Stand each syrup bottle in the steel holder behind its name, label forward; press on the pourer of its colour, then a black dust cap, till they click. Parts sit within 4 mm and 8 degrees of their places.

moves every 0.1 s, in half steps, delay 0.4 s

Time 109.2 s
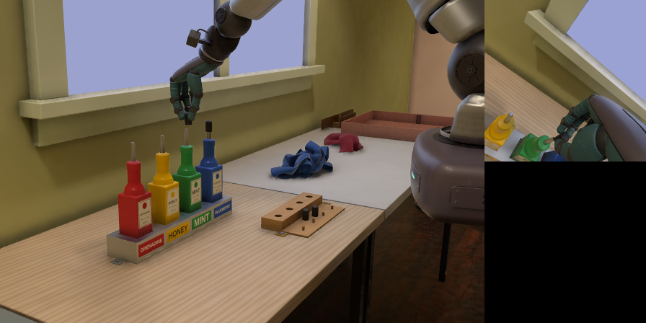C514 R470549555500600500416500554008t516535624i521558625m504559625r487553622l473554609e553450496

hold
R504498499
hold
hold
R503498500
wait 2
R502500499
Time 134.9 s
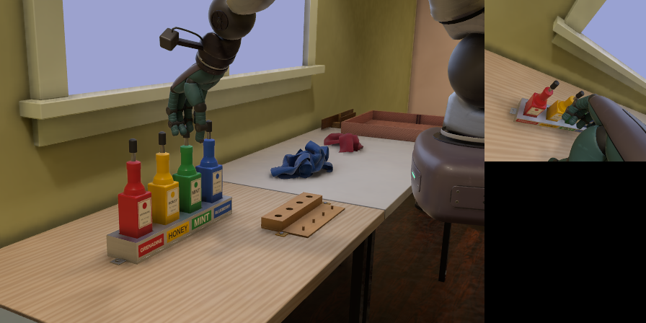C514 R477548499500600500440500580061t515509624i521584625m504584625r488585621l473586609e546442430

hold
hold
hold
hold
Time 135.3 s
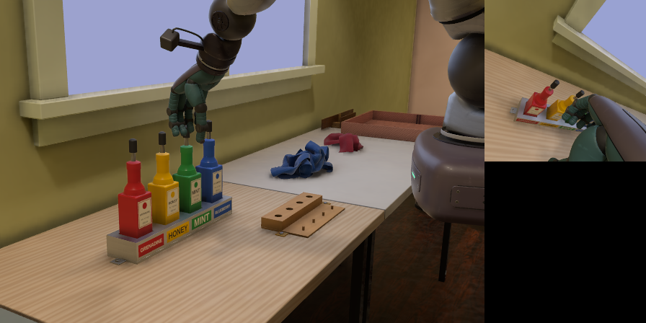C514 R477548499500600500440500580061t515509624i521584625m504584625r488585621l473586609e546442430

hold
hold
hold
hold
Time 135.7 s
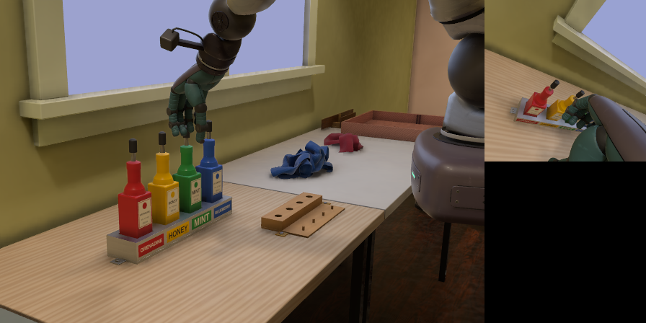C514 R477548499500600500440500580061t515509624i521584625m504584625r488585621l473586609e546442430

done
